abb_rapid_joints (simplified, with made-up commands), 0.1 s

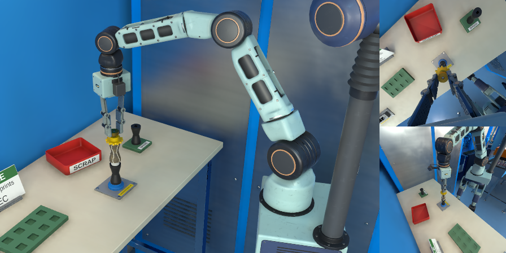R joints 31 32 23 79 -13 72 -145, 562 -149 1073, 0 0 -100, -67 -74 0, 27. Torso joints 370. Base. Camera 133 1187 1865, 13 -86 -49, -99 -17 4
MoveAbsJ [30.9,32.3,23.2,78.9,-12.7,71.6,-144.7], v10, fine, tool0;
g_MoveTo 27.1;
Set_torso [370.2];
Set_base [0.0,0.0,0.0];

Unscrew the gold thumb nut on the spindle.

MoveAbsJ [30.8,32.2,22.9,78.9,-12.6,71.6,-143.8], v20, fine, tool0;
g_MoveTo 37.3;
Set_base [0.0,-0.1,0.0];
